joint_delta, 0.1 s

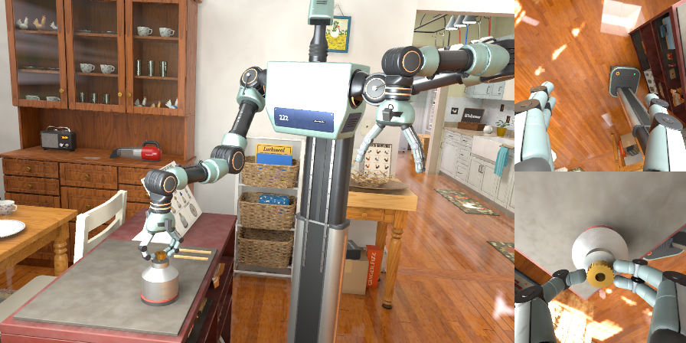R joints 29 -4 62 -3 -91 -168, 568 -205 140, 0 0 -100, -98 18 0, 34, tips 0 -26 129, 12 24 131, -12 25 130. L joints 6 106 130 -74 84 -52, 359 374 500, 0 0 -100, 0 -100 0, 126, tips 0 75 145, 12 -74 147, -12 -74 147. Torso joints 938. Base. Camera 1339 659 667, -81 -55 -21, -57 82 5

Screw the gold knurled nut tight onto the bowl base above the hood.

R502500496500499497501t500500500i500500500m500499500 L500500500500500500500 B500500500
